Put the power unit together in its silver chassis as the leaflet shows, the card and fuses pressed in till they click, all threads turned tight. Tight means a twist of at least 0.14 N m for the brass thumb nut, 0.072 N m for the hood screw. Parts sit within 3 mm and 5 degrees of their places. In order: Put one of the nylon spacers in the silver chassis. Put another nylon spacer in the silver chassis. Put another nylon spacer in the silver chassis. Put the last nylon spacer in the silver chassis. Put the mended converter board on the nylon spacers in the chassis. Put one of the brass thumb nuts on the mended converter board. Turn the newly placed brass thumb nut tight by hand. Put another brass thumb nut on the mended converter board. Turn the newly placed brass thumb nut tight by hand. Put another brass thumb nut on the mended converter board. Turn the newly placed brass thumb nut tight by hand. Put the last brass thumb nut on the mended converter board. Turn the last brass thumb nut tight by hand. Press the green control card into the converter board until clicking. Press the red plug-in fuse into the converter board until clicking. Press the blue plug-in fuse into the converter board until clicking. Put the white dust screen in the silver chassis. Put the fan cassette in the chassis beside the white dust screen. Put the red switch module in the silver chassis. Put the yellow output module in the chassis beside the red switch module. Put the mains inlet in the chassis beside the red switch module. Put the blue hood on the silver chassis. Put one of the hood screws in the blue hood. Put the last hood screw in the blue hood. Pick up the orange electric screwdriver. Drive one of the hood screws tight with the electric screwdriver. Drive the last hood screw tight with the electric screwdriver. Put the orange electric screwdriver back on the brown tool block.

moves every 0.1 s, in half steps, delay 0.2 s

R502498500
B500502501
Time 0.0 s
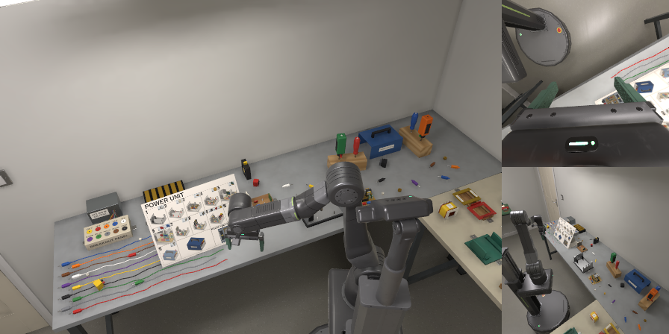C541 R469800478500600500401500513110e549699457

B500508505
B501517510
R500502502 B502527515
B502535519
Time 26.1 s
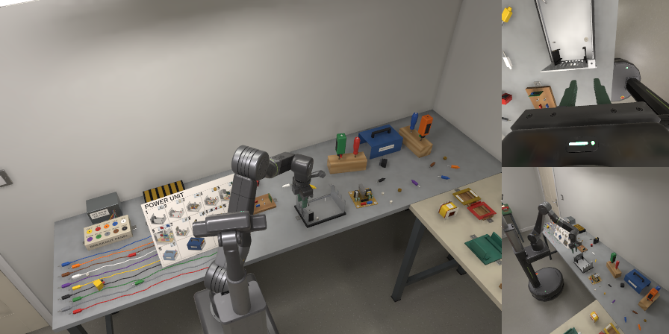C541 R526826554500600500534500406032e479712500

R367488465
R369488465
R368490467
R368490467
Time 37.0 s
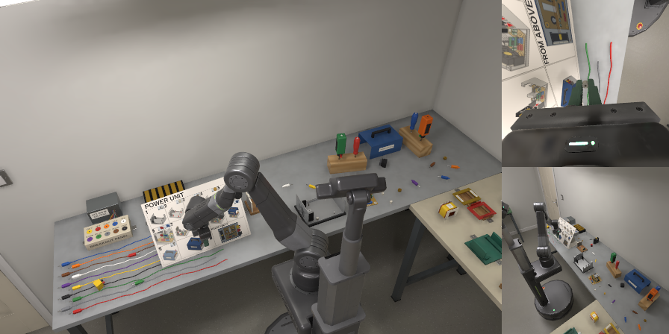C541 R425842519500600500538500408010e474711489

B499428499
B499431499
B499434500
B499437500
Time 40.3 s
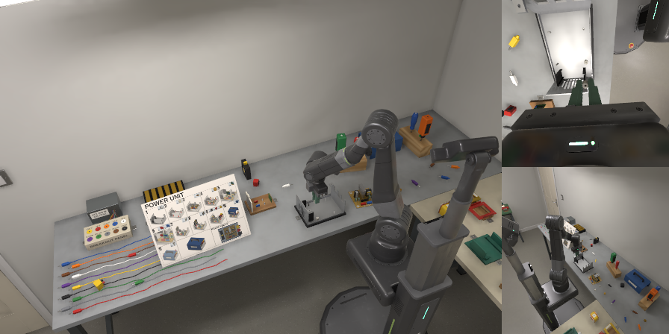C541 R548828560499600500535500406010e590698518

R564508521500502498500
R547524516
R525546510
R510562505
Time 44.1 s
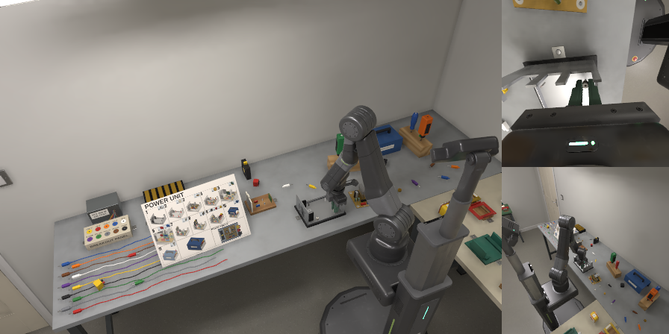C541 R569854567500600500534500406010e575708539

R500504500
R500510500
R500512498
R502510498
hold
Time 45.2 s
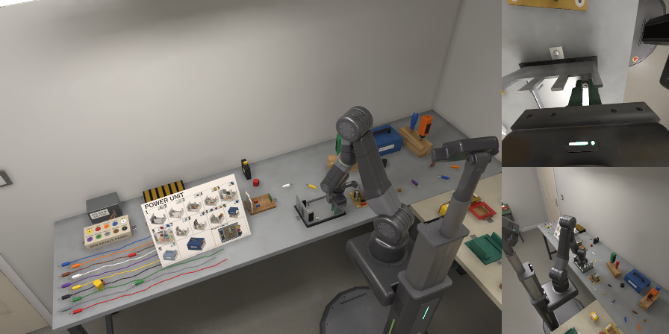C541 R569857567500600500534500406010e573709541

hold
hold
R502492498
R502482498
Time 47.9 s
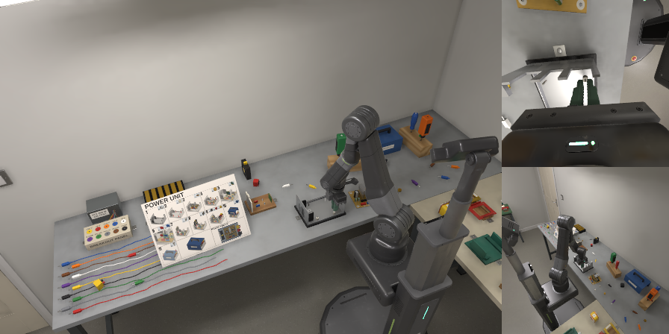C541 R568853567500600500534500406006e576707538

R502512500
R502506500
hold
hold
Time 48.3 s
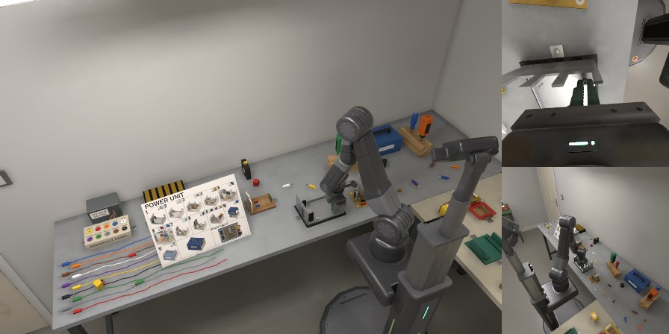C541 R568857567500600500534500406006e573709541

R502488498
R502474498
R502458498
R500450500
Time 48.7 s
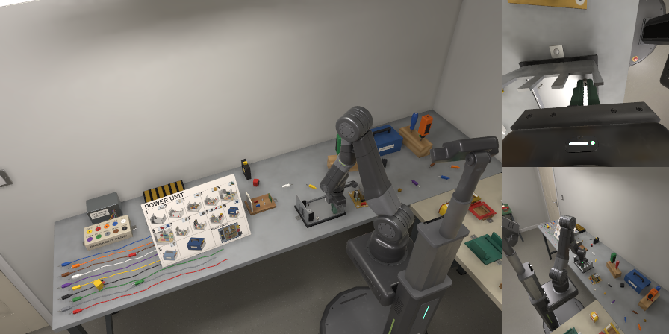C541 R568856567500600500534500406006e573709541

R500458500
R500472500
R502486500
hold
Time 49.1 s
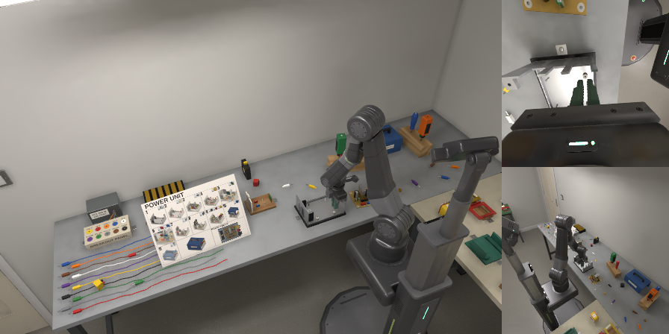C541 R568847567500600500534500406006e581703533

hold
R500500498
R500498498500500500526
R500490500
R502480500
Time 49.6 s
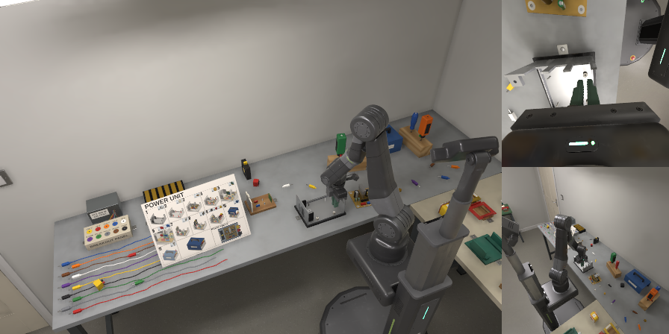C541 R568845567500600500534500406006e583702532

R502460500
R502444498
R506438500
R512442503
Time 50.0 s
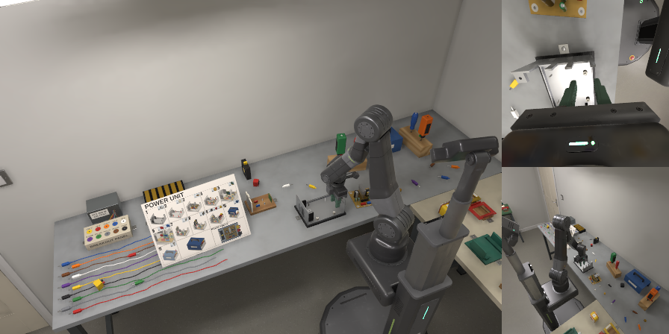C541 R568843567500600500534500406032e587700528

R527460512
R547482520
R570500532500498500500
R589510539
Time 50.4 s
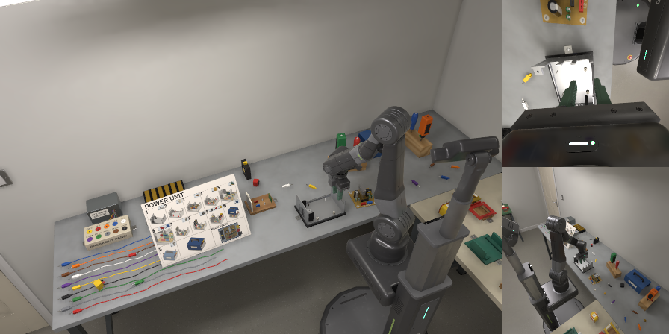C541 R571829568500600500534500406032e598697519

R603520545502498500500
R611526545502498500500
R613530547
R613532547500496498500
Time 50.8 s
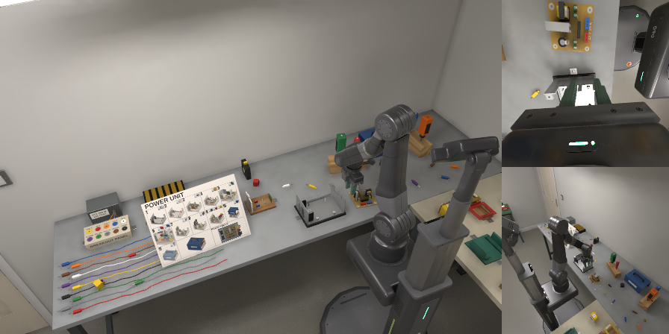C541 R589831576499600500535500406032e602697524

R609532547
R603530545
R589528537502498498500
R576524530
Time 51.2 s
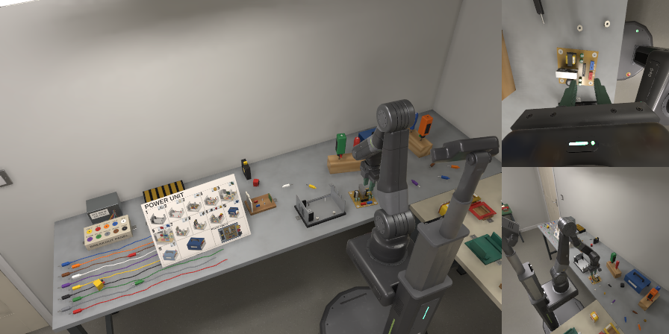C541 R612837586499600500537500407032e606700538

R556526523500498498500
R539528517
R523522510
R514514505
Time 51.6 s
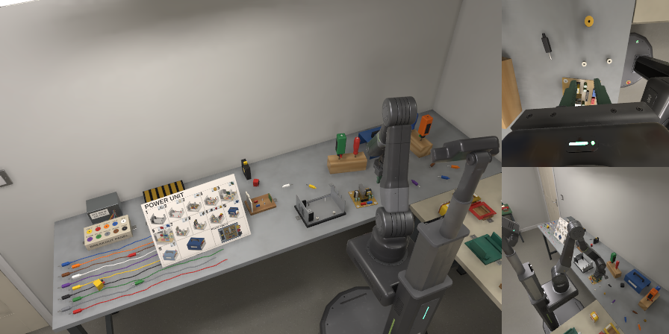C541 R628843592499600500538500407032e613704549

R506506500
hold
hold
hold
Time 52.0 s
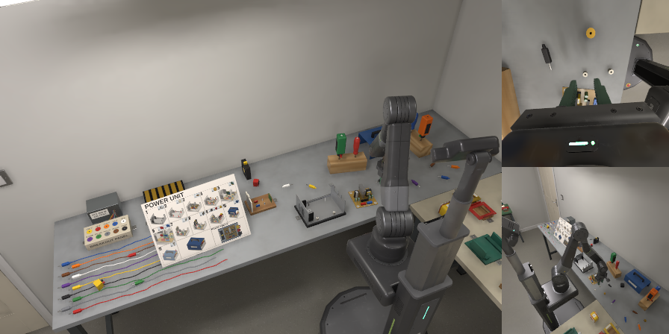C541 R632847594500600500538500408032e615707554

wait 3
R498500498
hold
hold
R498498498
hold
R500500498500500500492
R500506498
R500516500
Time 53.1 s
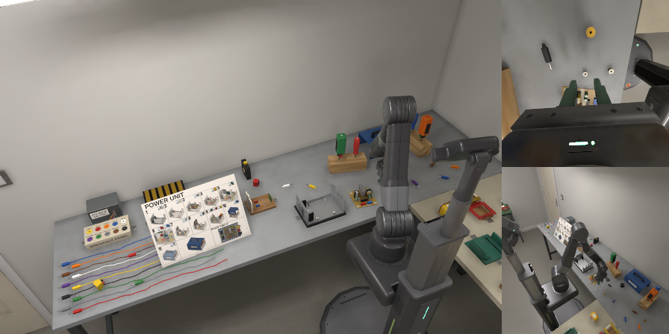C541 R632847594500600500538500408032e614707554

R500530500
R500540500
R500542498
R500536498
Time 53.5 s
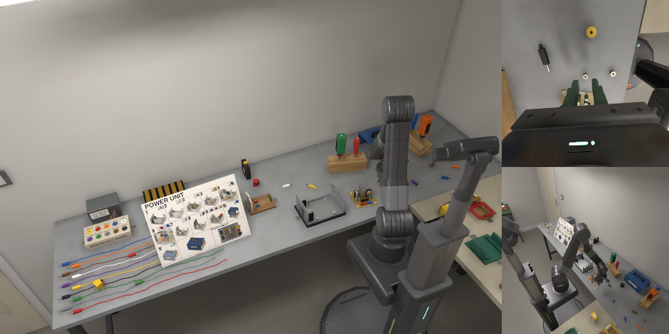C541 R632852594500600500538500408024e615709558

R500526498
R500516500
hold
hold
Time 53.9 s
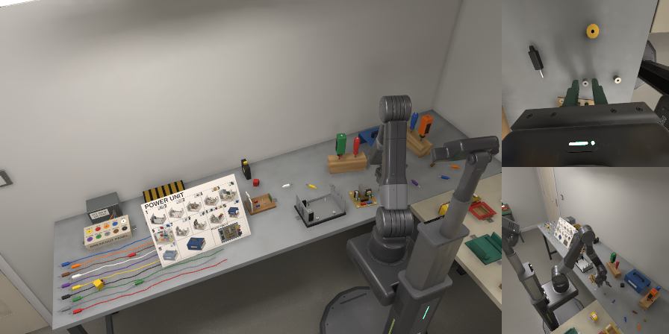C541 R632859594500600500538500408024e615713565

hold
R498498498500500500476
hold
R500500498
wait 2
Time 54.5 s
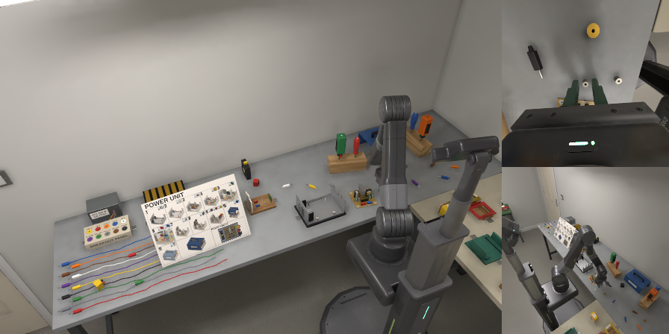C541 R632859594500600500538500408024e615714566

hold
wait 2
R498488498
R498474498
R500454498
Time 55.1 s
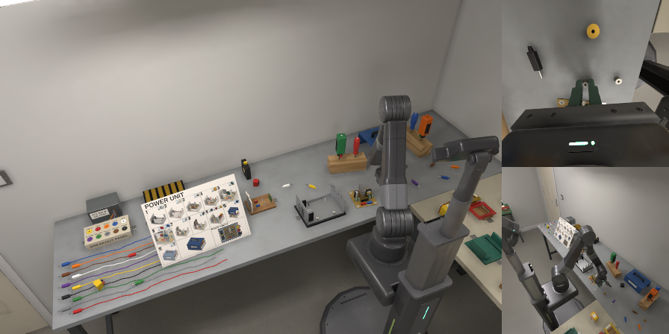C541 R632859594500600500538500408011e615714566

R500438498
R496434498
R488442495
R468456493
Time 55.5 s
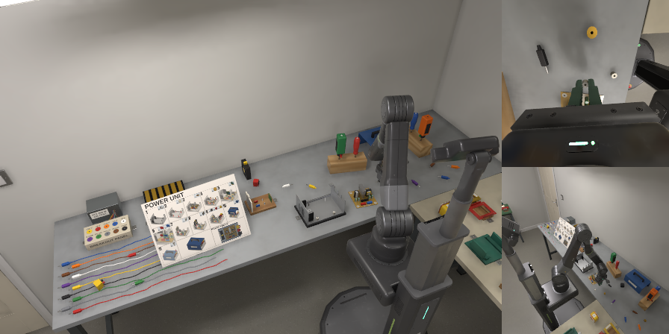C541 R632851595500600500538500408011e615709558

R445466491
R415470487
R393470483500502500500
R381468480
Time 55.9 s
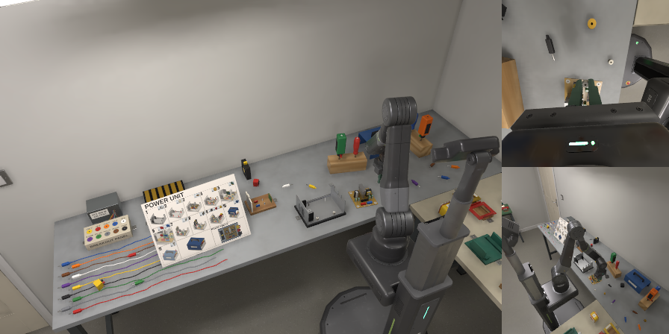C541 R626840594500600500538500408011e611703547

R375468480500502502500
R371468479
R369470479500502502500
R369474479500502502500
